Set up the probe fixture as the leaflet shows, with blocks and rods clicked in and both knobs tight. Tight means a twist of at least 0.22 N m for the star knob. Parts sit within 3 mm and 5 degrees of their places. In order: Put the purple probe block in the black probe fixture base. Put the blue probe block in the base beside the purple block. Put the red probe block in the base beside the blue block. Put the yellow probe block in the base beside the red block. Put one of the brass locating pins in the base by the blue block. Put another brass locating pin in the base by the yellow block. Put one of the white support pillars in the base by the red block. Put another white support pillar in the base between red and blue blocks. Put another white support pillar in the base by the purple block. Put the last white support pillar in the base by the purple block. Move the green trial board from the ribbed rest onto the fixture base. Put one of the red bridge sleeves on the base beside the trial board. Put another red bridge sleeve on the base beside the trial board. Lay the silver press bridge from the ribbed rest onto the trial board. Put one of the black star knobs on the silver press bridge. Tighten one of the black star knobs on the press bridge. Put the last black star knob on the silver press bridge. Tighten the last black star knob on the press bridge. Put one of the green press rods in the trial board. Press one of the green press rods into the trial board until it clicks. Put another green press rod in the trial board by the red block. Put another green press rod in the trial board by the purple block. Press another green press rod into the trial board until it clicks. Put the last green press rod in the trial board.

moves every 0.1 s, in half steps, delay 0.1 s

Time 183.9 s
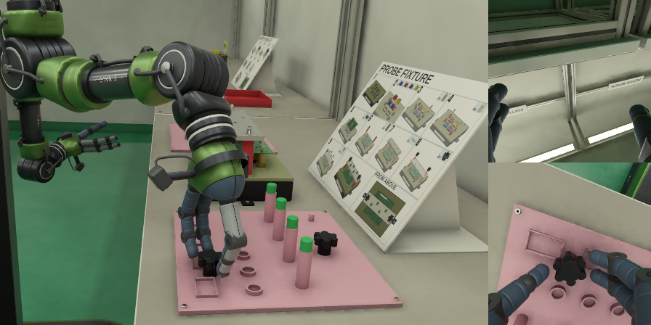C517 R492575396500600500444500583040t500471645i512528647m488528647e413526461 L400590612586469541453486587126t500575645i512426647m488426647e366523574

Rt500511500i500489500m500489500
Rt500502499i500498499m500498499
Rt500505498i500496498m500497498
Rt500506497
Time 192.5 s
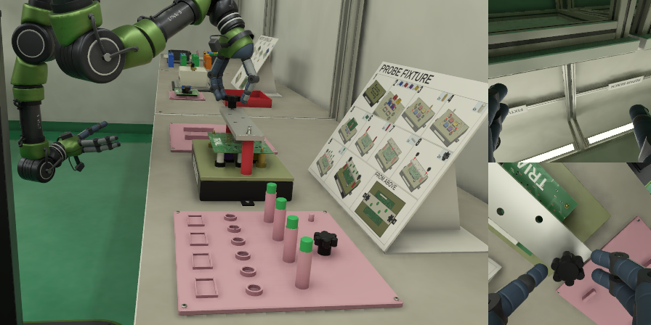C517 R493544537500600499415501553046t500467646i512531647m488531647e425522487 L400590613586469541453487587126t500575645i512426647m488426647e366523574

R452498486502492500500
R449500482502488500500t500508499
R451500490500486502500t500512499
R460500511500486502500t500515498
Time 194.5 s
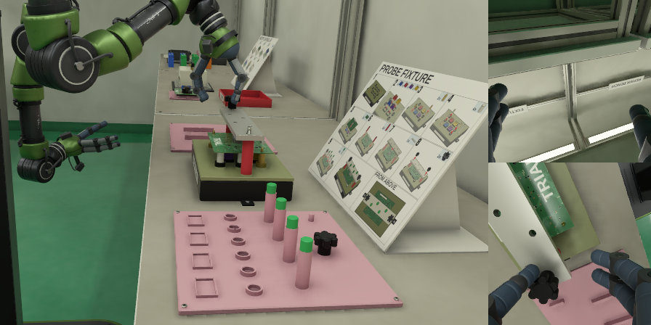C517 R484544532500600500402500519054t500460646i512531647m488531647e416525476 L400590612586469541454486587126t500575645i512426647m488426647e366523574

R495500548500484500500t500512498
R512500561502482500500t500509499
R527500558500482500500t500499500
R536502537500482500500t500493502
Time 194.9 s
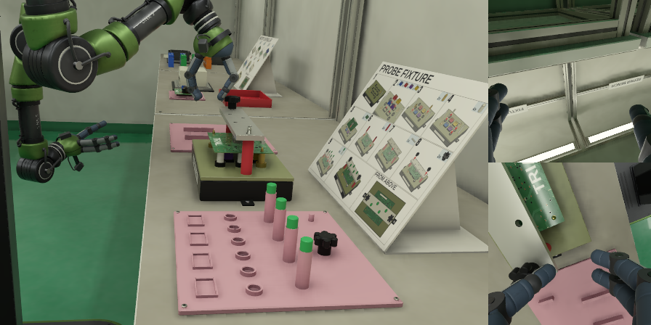C517 R482544539501600500401501512035t500479643i512531647m488531647e418524480 L400590612586469541453486587126t500575645i512426647m488426647e366523574

R538502513500484500500t500490502
R532500485502484500500t500491502
R521500464502486500500t500491501
R508500448500486500500t500493501
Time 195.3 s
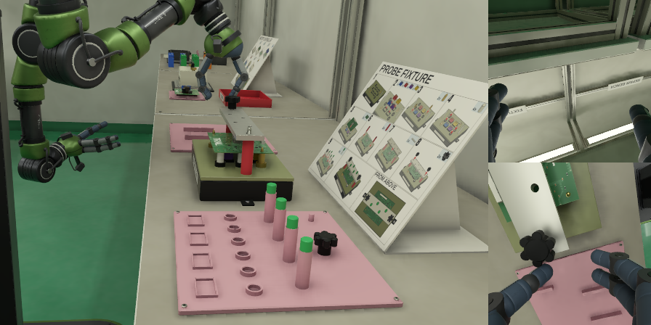C517 R488544542500600500400500502043t500471645i512531647m488531647e420524481 L400590613586469541453487587126t500575645i512426647m488426647e366523574

R496500437498488500500t500496500
R483502440500490500500
R471502448500492500500t500507500
R464502471t500511500
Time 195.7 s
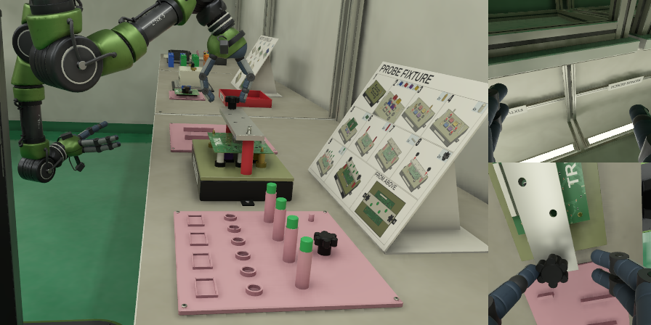C517 R488544532501600500400501494057t500457646i512531647m488531647e416525475 L401590613586469541453486587126t500575645i512426647m488426647e366523574

R461500493t500513499
R467500519t500514499
R474500541t500514498
R488500559t500512498
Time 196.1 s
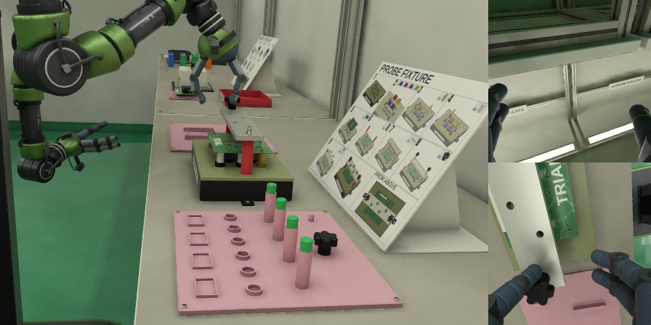C517 R484544530501600499400501495047t500467646i512531647m488531647e413526473 L400590612586469541454486587126t500575645i512426647m488426647e366523574

R504500569
R519502556t500497501
R530502538t500492502
R534502512t500490503
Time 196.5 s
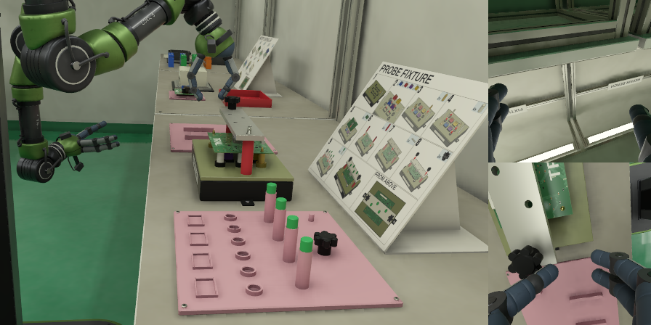C517 R484544541501600500400501494035t500479643i512531647m488531647e417525479 L400590613586469541453487587126t500575645i512426647m488426647e366523574

R531500489t500490502
R522500468t500492501
R513500454t500493501
R499500442
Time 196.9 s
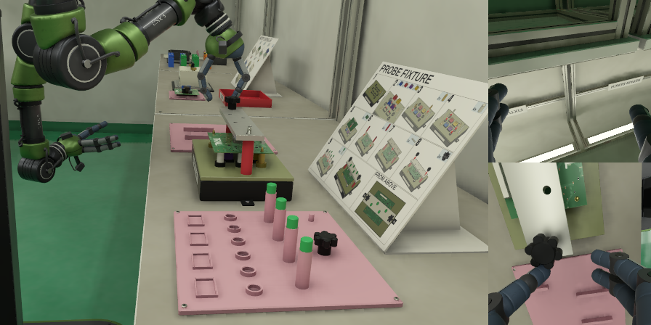C517 R489544540501600501400501492049t500465646i512531647m488531647e419524479 L400590613586469541453487587126t500575645i512426647m488426647e366523574

R486502439
R473502450t500508499
R462502468t500512499
R460500495t500513499
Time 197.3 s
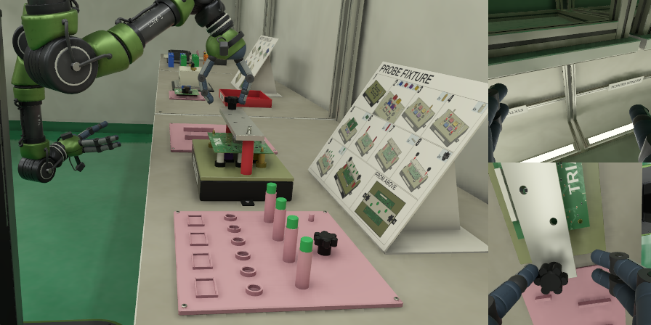C517 R487545530501600500400501494055t500459646i512531647m488531647e414525474 L401590612586469541453486587126t500575645i512426647m488426647e366523574

R465500516t500514498
R476498540t500514498
R486498558t500511498
R503500566
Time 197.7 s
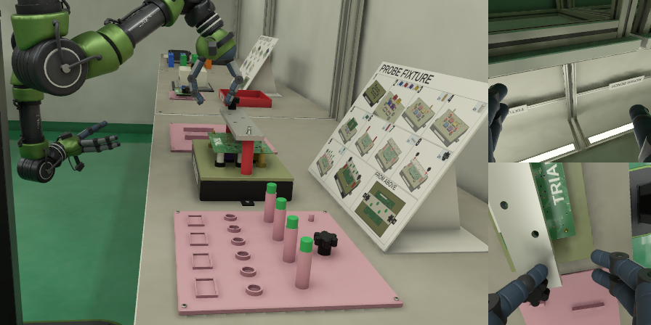C517 R483545532501600500400501495038t500476644i512531647m488531647e414525474 L400589612586469541454486587126t500575645i512426647m488426647e366523574

R517502558t500496501
R528502538t500492502
R534502514t500490503
R531500491t500489503
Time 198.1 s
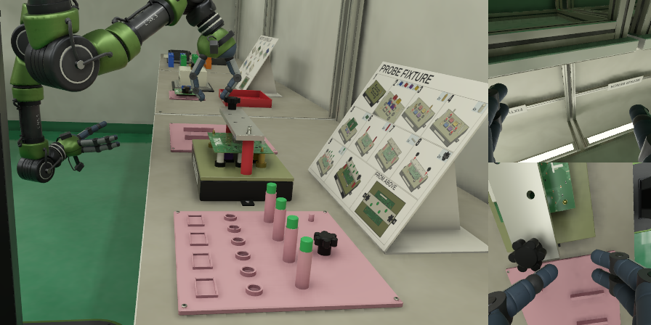C517 R485545542501600500400501493037t500477644i512531647m488531647e418524480 L400590613586469541453487587126t500575645i512426647m488426647e366523574

R525500471t500490502
R515500456t500492501
R504502441t500495500
R486502439
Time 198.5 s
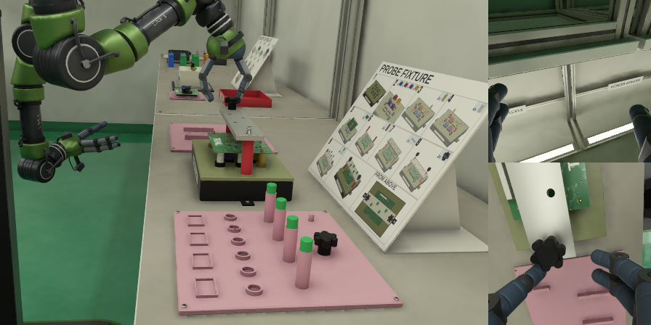C517 R489545539501600500400501492053t500461646i512531647m488531647e418525478 L400590613586470541453487587126t500575645i512426647m488426647e366523574

R476502445t500507499
R485500459t500510499
R502498476t500512499
R523498497t500511499
